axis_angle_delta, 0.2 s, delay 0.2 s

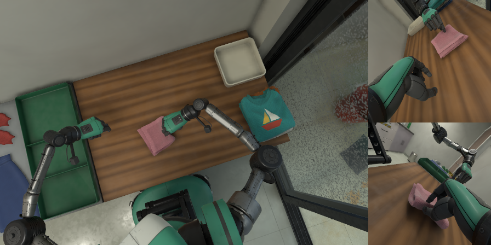R 453 -130 49, -10 41 -91, -18 89 42, 2, tips 16 32 125, 16 53 125, 7 45 63, -10 42 56, -22 42 51. L 539 131 94, 1 -9 -100, -17 98 -9, 18, tips 15 -24 125, 15 -70 126, 6 -43 75, -10 -41 66, -21 -39 60. Base. Camera 301 -155 1164, 16 -5 -99, -32 -95 0

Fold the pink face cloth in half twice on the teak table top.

right position: -0.4 1.5 3.5; rotation: -0.96 -0.24 -0.15 5.6; gripper: 0.0; thumb: 0.0 1.5 -0.5; index: 0.2 -1.5 -0.6; middle: 0.0 0.0 0.0; ring: 0.0 0.1 0.0; little: 0.1 -0.1 0.0
left thumb: 0.0 0.0 0.0; index: 0.0 0.0 0.0; middle: 0.0 -0.1 0.0; ring: 0.0 0.0 0.0; little: 0.0 0.0 0.0
base: 0.0 0.0 0.0
